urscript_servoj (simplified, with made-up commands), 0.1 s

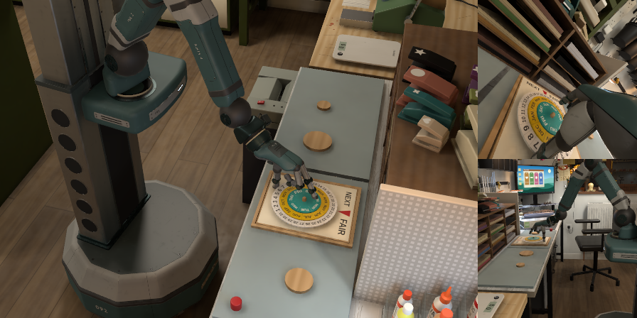R joints 16 26 126 -28 0, 599 -141 53, 31 -9 -95, 91 -26 33, 72, tips 17 -13 123, 15 106 124, 6 43 74. Torso joints 488. Camera 853 -1060 1002, -30 68 -67, 92 40 0
servoj([0.2821, 0.4581, 2.1973, -0.4917, -0.0052])
rq_move(63)
set_thumb([0.017, -0.013, 0.123])
set_index([0.015, 0.106, 0.124])
set_middle([0.006, 0.043, 0.074])
set_torso([0.488])

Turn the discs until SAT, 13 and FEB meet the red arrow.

servoj([0.2327, 0.4691, 2.1756, -0.4805, -0.0045])
rq_move(68)
set_thumb([0.017, -0.011, 0.123])
set_middle([0.006, 0.043, 0.075])
